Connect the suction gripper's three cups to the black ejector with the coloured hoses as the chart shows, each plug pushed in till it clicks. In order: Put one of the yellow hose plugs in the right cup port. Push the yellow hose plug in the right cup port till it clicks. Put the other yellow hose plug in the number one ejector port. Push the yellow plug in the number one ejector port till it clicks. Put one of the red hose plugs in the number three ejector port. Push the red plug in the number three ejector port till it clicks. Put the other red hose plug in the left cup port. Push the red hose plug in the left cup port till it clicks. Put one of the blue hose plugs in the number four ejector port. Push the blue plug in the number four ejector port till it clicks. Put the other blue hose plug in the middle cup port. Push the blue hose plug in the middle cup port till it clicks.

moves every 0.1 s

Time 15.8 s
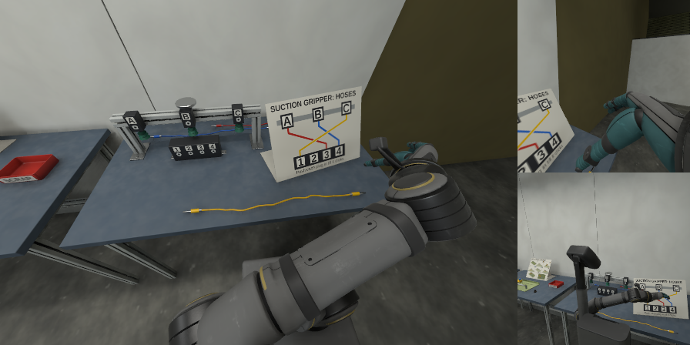C549 R570568314501565576593471523080t513490603i518589604m503590605e482578240 E494549

R501500501
R501499501
R501495501e500495500
R501489501e500489500
R501483501e500482500
R501478501e500478500
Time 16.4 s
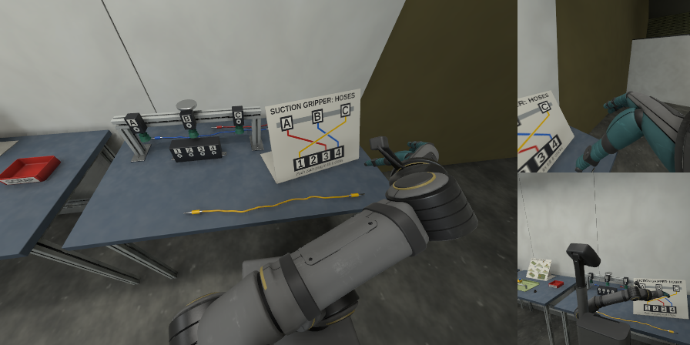C549 R570568314501565576593471523080t513490603i518589604m503590605e482578240 E494549

R500473501e500475501
R500470501e501473501
R501471501e501473501
R501474501e501474500
R501476501e500475500
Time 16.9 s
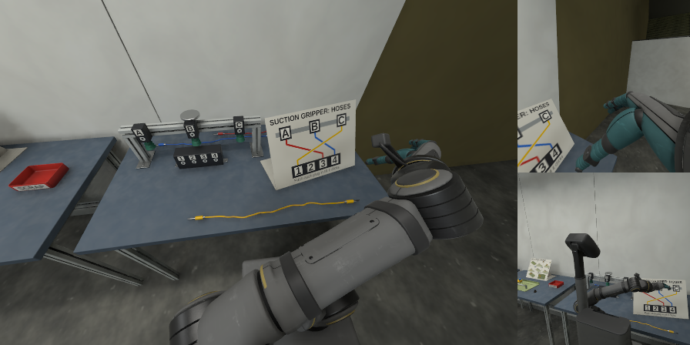C549 R570566313501565576593471523080t513490603i518589604m503590605e482578240 E494549

R501475501e500475500
R501475501e500475500
R501474501e501475500
R501476501e500476500
R501476502e500476500
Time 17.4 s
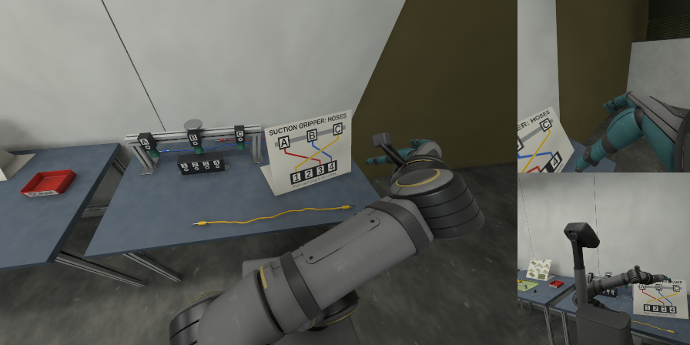C549 R570566313501565576593471523080t513490603i518589604m503590605e482578240 E494549

R501477502e500476500
R500476501e500476500
R500476501e500476500
R501476501e500476500
R501477501e500476500
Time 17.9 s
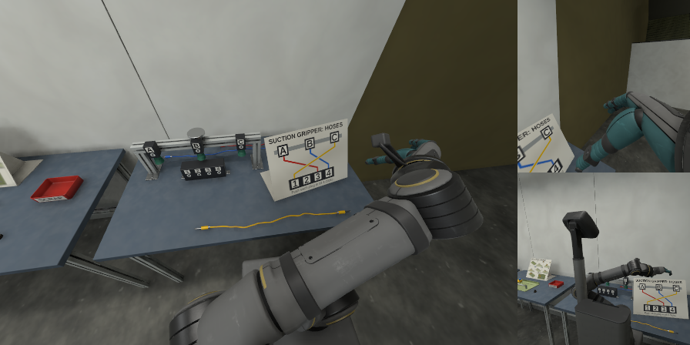C549 R570566314501565576593471523080t513490603i518589604m503590605e482578240 E494549

R501476501e500476500
R501476501e500476500
R501477502e500476500
R501476502e500476500
R501478501e500477499
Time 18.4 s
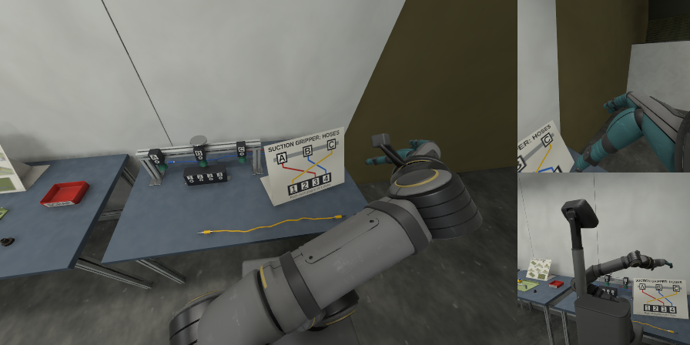C549 R570566314501565576593471523080t513490603i518589604m503590605e482578240 E494549

R501481501e499478499
R501487501e499483499
hold
hold
hold
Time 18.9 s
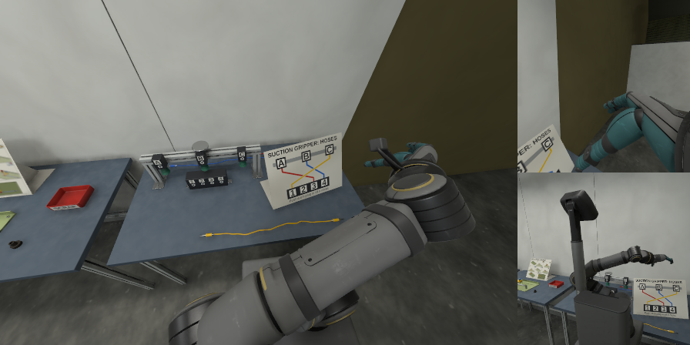C549 R570568314501565576593471523080t513490603i518589604m503590605e482578240 E494549

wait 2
E498500
E493499
E489499
E490499
hold
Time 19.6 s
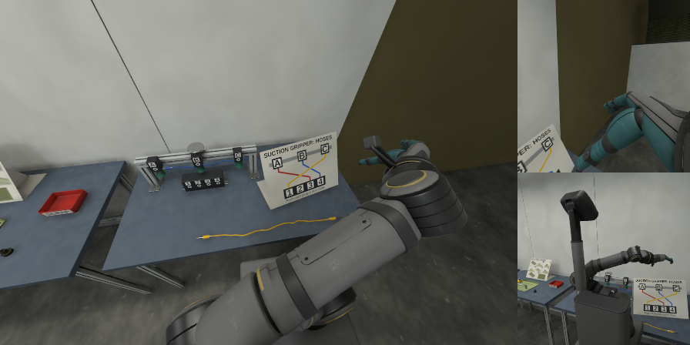C549 R567568316499565576592471527080t513490603i518589604m503590605e481578240 E492549

hold
hold
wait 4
Ri499500500m500494500
Ri497500500m500472495
Ri496500500m501453477
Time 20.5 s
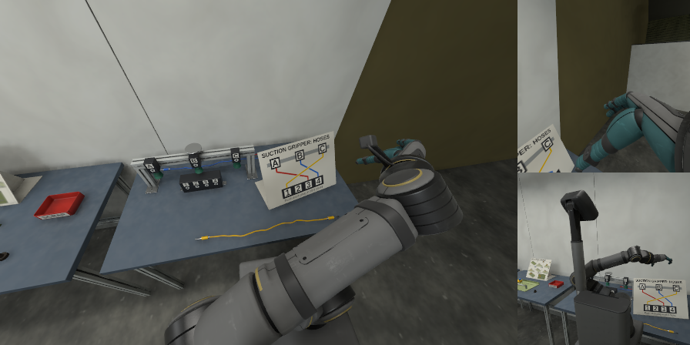C549 R567568317498565576592471527077t513490603i516589604m503570603e481578239 E491549

Ri496500500m502458464
Rm503477467
hold
Rm500498493
Rm500499495
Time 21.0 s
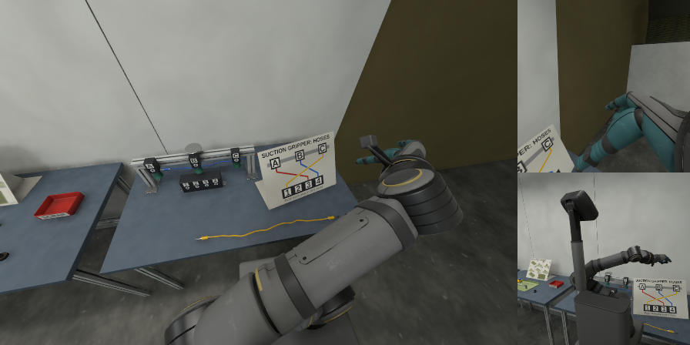C549 R567568317498565576592471527060t513489603i513589604m505537566e481578239 E491549

hold
R501499504499500500500
R501499509497500499500
R502498518494501498500e506489505
R502498529491501496500e510483508
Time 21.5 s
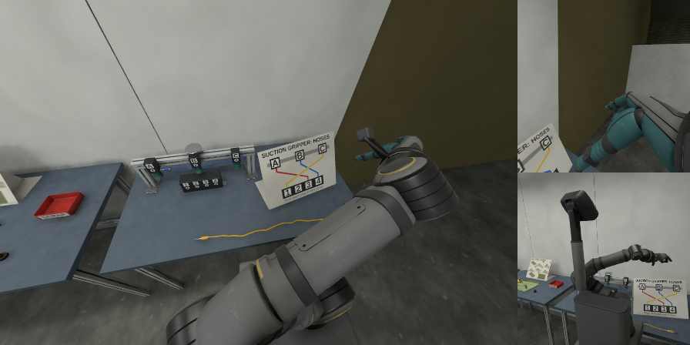C549 R567568320500569572591471528060t513489603i513589604m505536562e482577241 E491549

R499497541489500495500e514477512
R494498553487497493500e518473516
R486499567488494492500e524470519
R473504578490488493500e531468518
R455512582493480497500e540467512
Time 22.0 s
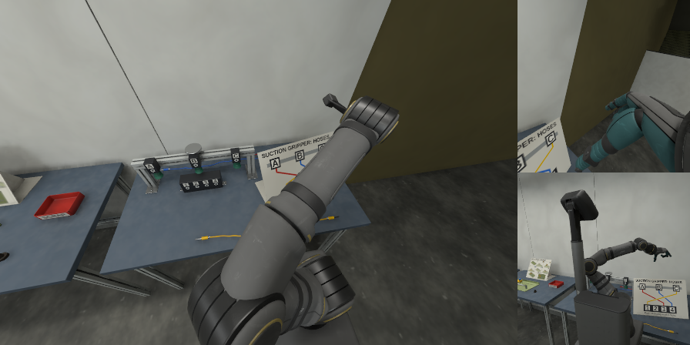C549 R561569348502581558585468542060t513489603i513589604m505536562e491564248 E491549

R436524575494473502500e550468503
R421536561495468506500e555472499
R408544547494466507500e556476503
R398548534494465508500e553480512
R390551522493464507500e548485521
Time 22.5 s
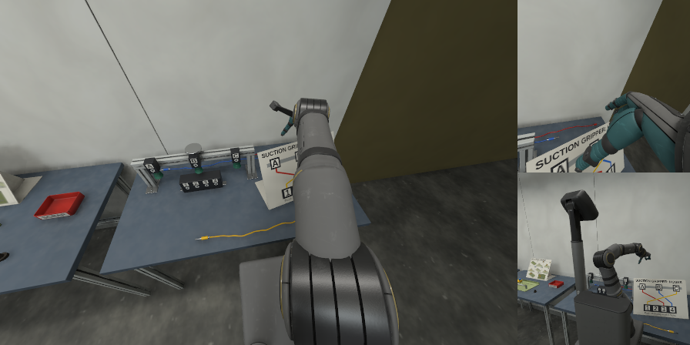C549 R520586371469585542555480581060t513489603i513589604m505536562e514552250 E491549

R386552508492465507500e540489530
R385552494492466506500e531494535
R389549482492468506500
R398545472493471505500
R411539467494474505500
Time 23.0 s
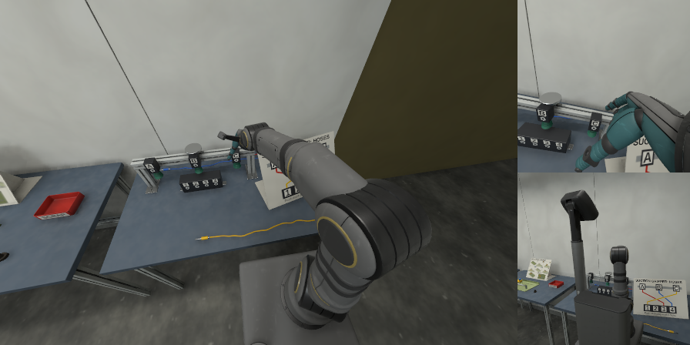C549 R470608365448585510510494599060t513489603i513589604m505536562e527549265 E491549

R426533465494478504500
R443527468495482503500
R460520474496487502500
R476512484
R490505493499497501500
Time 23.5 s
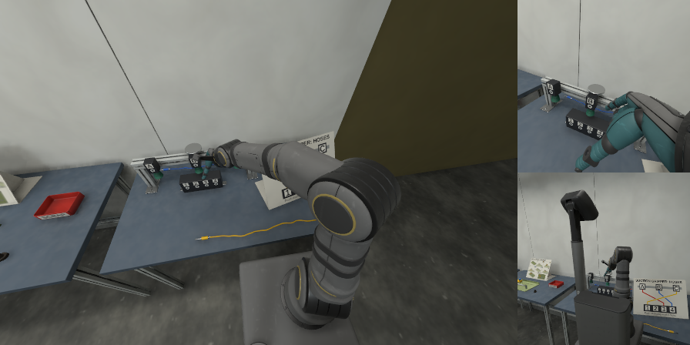C549 R448618352445583493488500599060t513489603i513589604m505536562e528551275 E491549

hold
R501500500
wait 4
R501499501
hold
R502499501
hold
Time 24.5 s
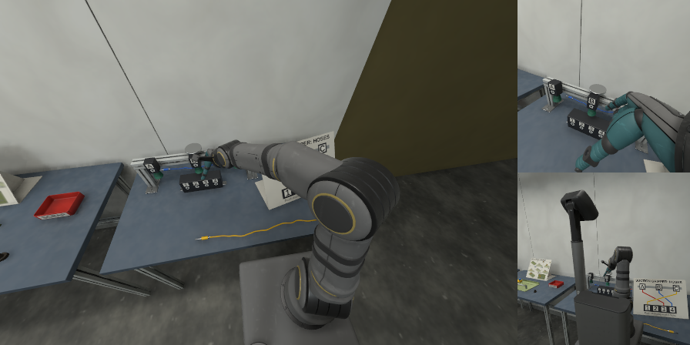C549 R448618352445583493488500599060t513489603i513589604m505536562e528551276 E491549

R501500501
hold
hold
B495501501
B482502504
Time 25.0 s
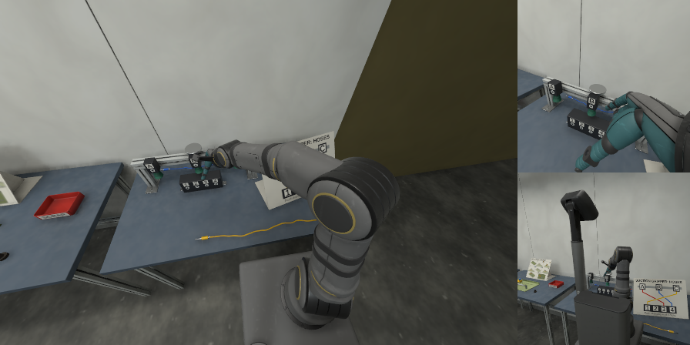C549 R448619352445583493488501599060t513489603i513589604m505536562e528551275 E491549

B466504508
B456505511
B456505511
B465504508
B480503505
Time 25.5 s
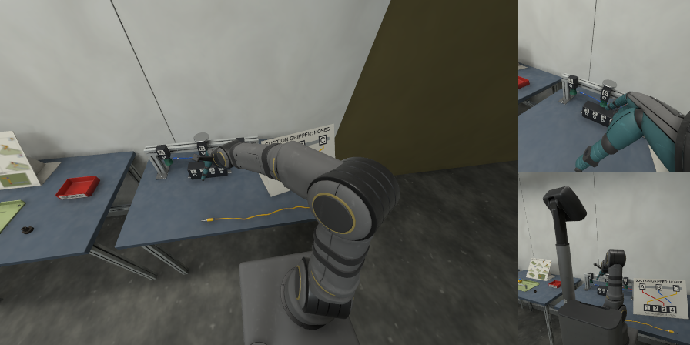C549 R448618353445583493488500599060t513489603i513589604m505536562e528551277 E491549

hold
hold
hold
hold
hold
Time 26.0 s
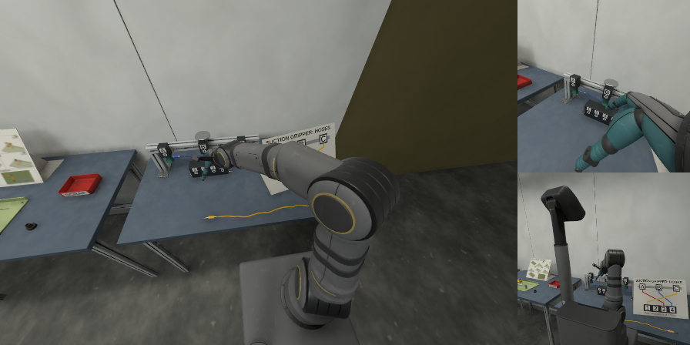C549 R448618352445583493488500599060t513489603i513589604m505536562e528551276 E491549

hold
R501505500t500501500i500496501
R501511499t500506501i500490498
R501520498t500509499i500485490
R501528497t500512495i500486487
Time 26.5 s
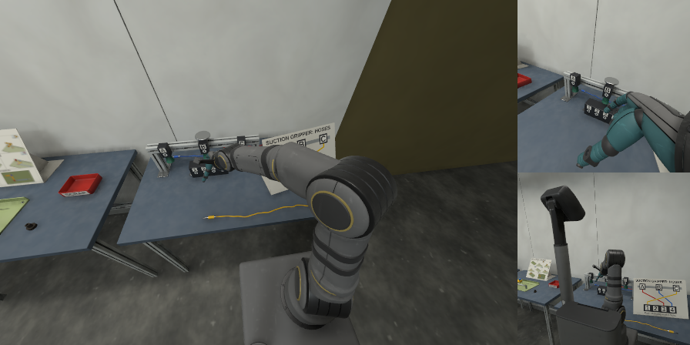C549 R448622352445583493488500599048t513495604i513577602m505536562e527551277 E491549

R502538496t500513488i500490490
R502546495t500511488i501490496
R502553494t500511492i501490499
R502557493t501510496i501495499
R502559493t501508499
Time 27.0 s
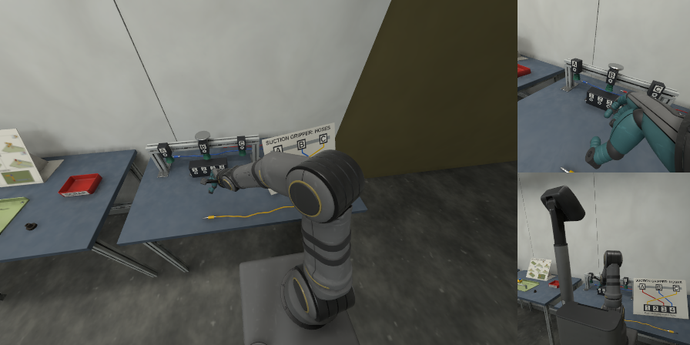C549 R448641350444583492487501599024t513512592i514561592m505536562e520554284 E491549

R503559494t500504499i501492498m500500499
R503560493t499497500i500498500m500501500
R503559493t500501500
R502556493t501502500m500500501
R502552494t501504500
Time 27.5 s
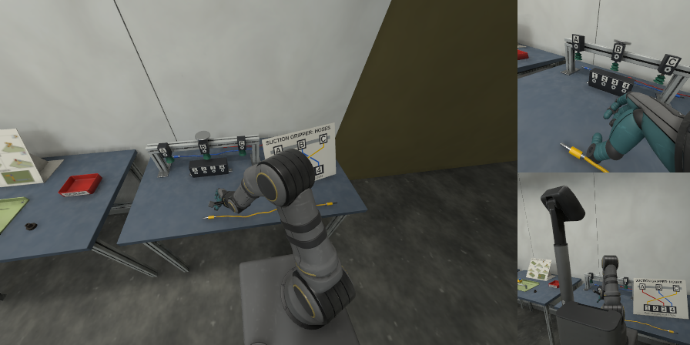C549 R449671346445583492487501599017t514518591i514558591m505537562e508565297 E491549

R502544495t500508497i501492497m500500499
R502537495t500501500i500500501m500500499
R501526497i500502501
R501517498m500500501
R501509500
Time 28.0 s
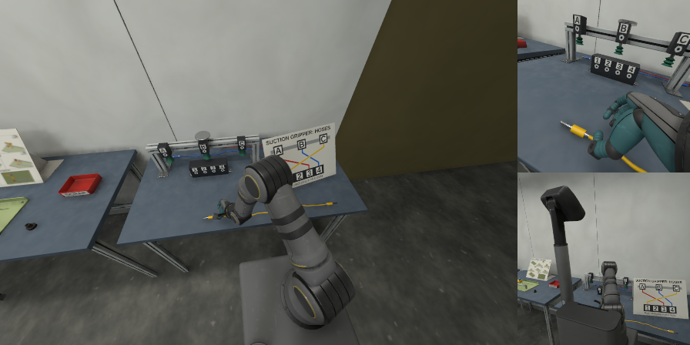C549 R449687344445583493488501599014t514521590i514558592m505537562e502576305 E491549

hold
R501501500
hold
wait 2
R496503500
R490508499
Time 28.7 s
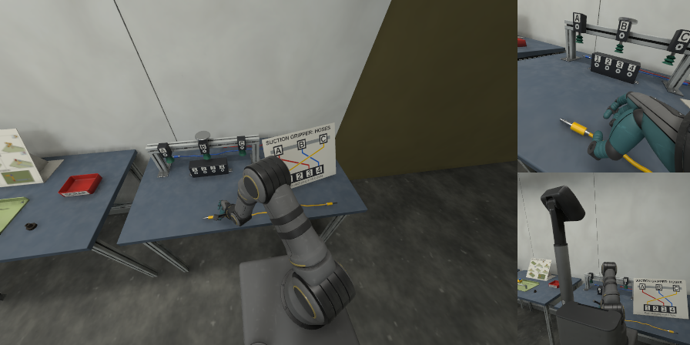C549 R449689344445583493488500599015t514520591i514559592m505537563e502578305 E491549

R483515498
R480519497500499500500
R482519498
R486517498
R492512499
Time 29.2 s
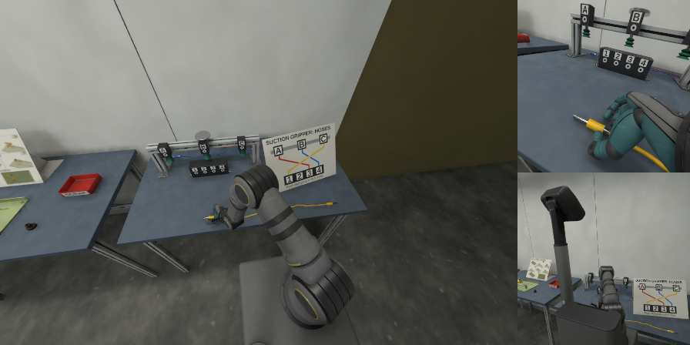C549 R441696343445583492487501599015t514520591i514559592m505537563e496586306 E491549

R495509499
hold
hold
hold
Rt500505500i500495500
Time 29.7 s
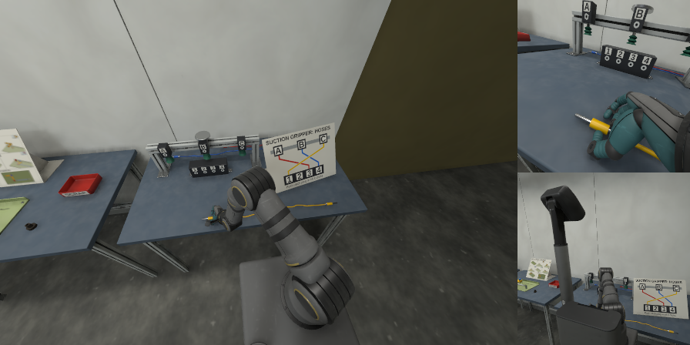C549 R440698343445583492487500599015t514520590i514559591m505537563e494588307 E491549

hold
hold
Rt499498500i500496500
Ri500496500
Ri500496500
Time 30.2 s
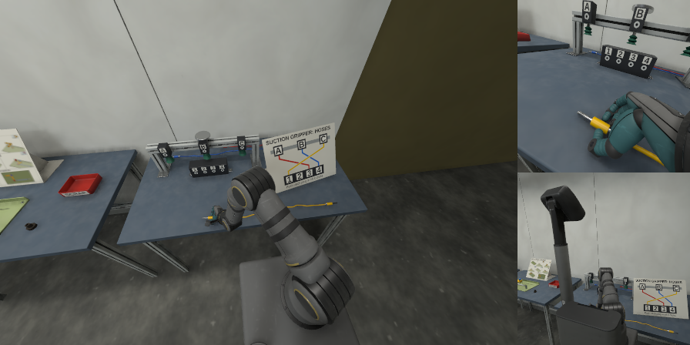C549 R439698343445583492487500599009t515522590i515552591m505537563e494588307 E491549

R501500500i500496500
Ri500496500
Ri500496500
Ri500496500
Ri500496500
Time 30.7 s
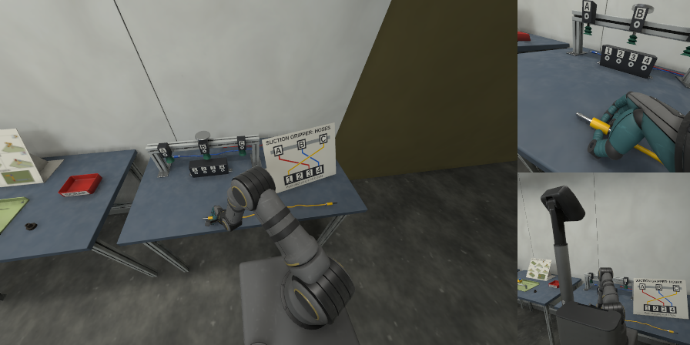C549 R440698343445583492487501599008t515521590i516547591m505537563e494588307 E491549

Ri501496500
Rt500504499i501497498m500500499
Rt500510497i501494495m500500497
Rt501513495i502491493
Rt500507497i501494496m500500497
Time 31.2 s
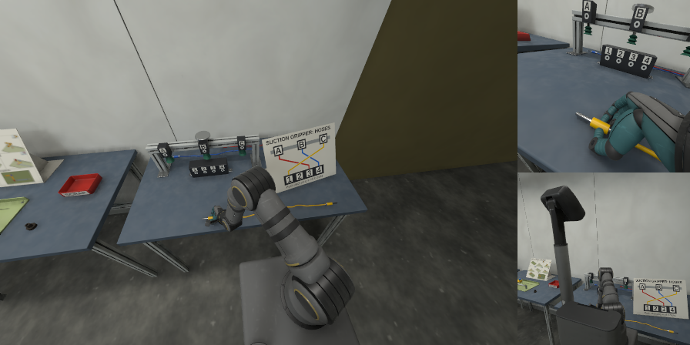C549 R440699342445583492487501599004t515525590i516545591m505537560e494588307 E491549

Rm500500497
hold
Rt500504497i502492495m500500497
Rt499502498i501493496
Rt499500499i501495497m500500498
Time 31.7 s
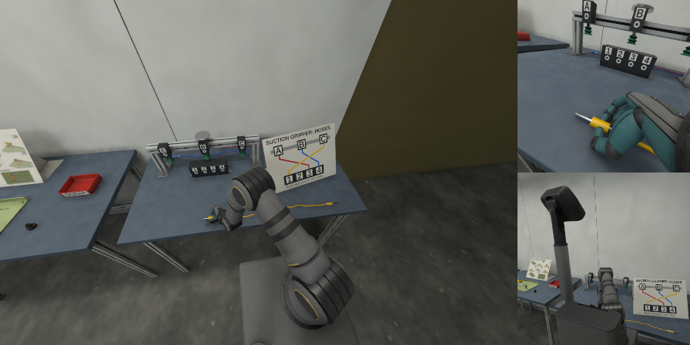C549 R440699343445583492487501599003t515526590i516546591m506537556e494588307 E491549

R501499500m500500498
R501499500t500501499m500500498
Rm500500498
hold
hold
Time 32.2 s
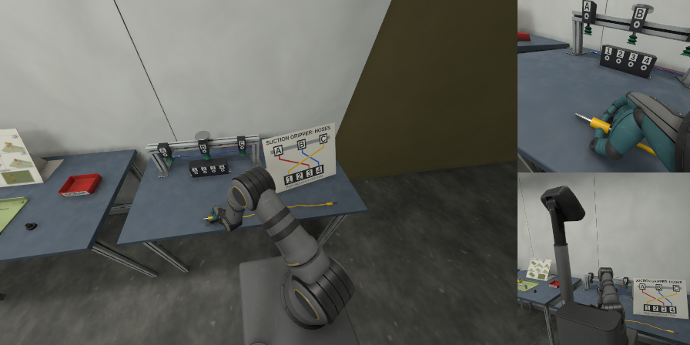C549 R440698342445583492487501599005t515524590i516546591m506537553e494587306 E491549

R501492501500500502500
R502484501500500503500
R503471501499500505500
R503461500499500506500
R504453500499500508500e521467490
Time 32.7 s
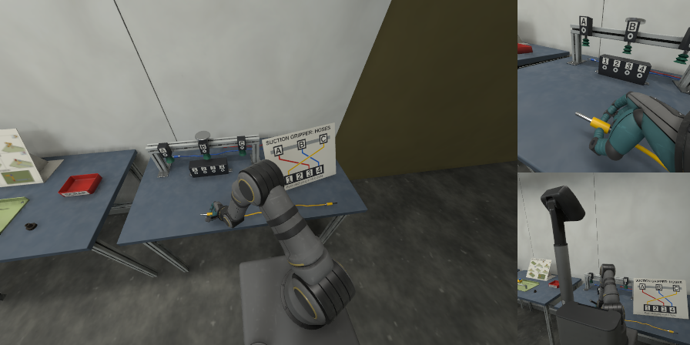C549 R440687343440579492487500599005t515524590i516546591m506537553e499581306 E491549

R504449500499500508500t500504498i501494497m500501499
R503447500499501509500t500505497i501493496
R502445501499502510500t500506497i501492496
R501443500499504512500t500506497i501490495
R500441500499506513500t500507496i502489493
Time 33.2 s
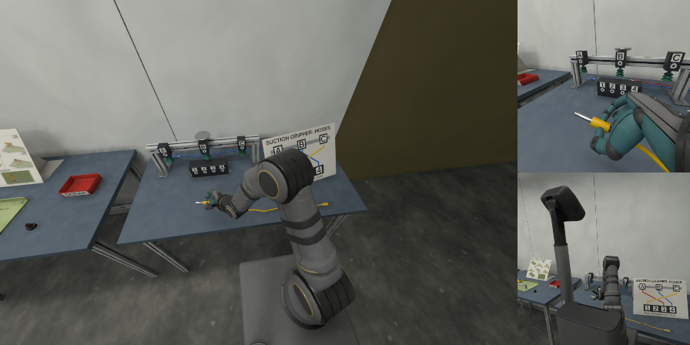C549 R441665343429570493490500599004t515526590i517546592m506538552e510566298 E491549

R499439500500508514500t501508496
R498438500500509515500
R498437500501510516500i500489493
R497436499501510516500
R497437499500510516500
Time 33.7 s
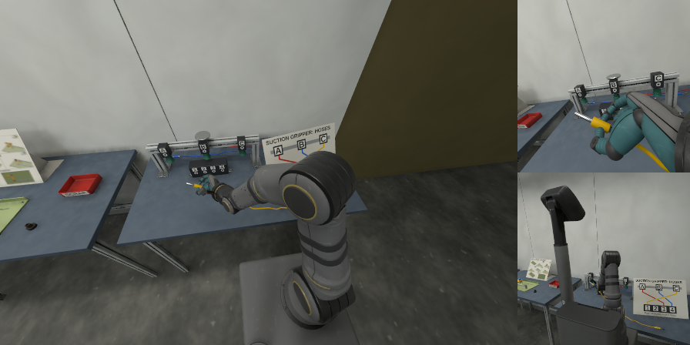C549 R439632343413549506506498600004t514526590i516546591m506538552e519554283 E491549

R497437499500510516500t501506496i501491494
R498437500501510516500t501507496i502490494
R498437500503510516500i501489493
R498437500505511517500t502508496
R499438500506512517500
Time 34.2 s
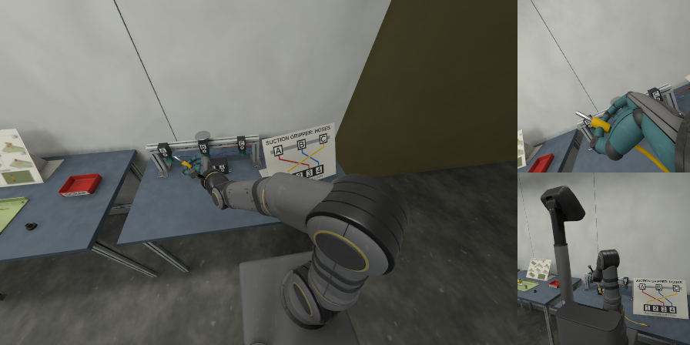C549 R438602343406525523523498597004t515526590i516546591m506538552e525549267 E491549

R500438500507512517500
R500438500507512517500t501506497i502491495
R500437500507512518500t500505497i502492495
R499437500507512518500t500506497i502491495
R499438500507512518500t500505497
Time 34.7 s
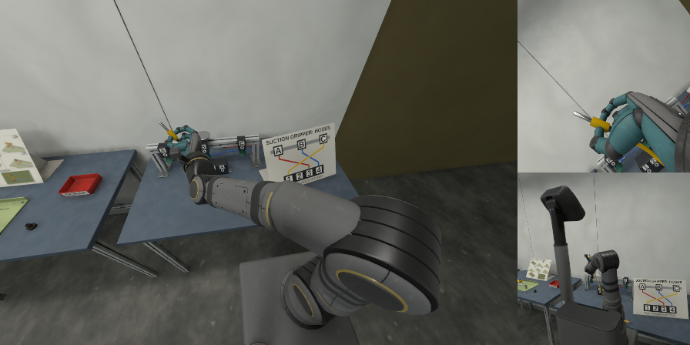C549 R437572343409495542542497591004t515526590i519546592m506538552e528549259 E491549

R499438501507513517500t500501499i498495497
R500439503508513517500t501501498i498494496
R501439505508512517500i499494497
R504442512508512516500i501495497
R507444520509511514500t500503499i501494497
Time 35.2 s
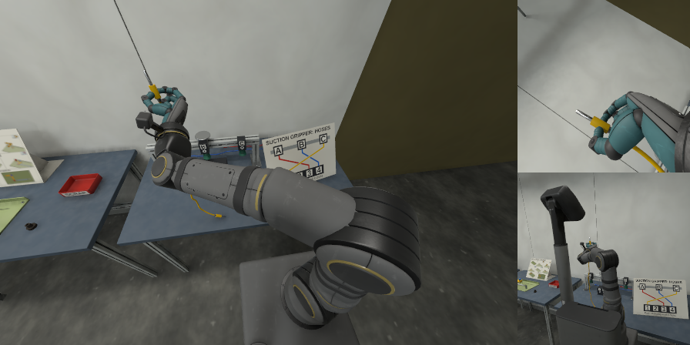C549 R438544346424468556559500580004t516525590i516546592m506538552e526549262 E491549

R511447528510511513500t500504498i501493496
R514449533510511512500t500505497i501491495
R515451534510510511500t500506496i502490494
R514455532509509510500t500507496i502489493
R512465525507507508500t500507496
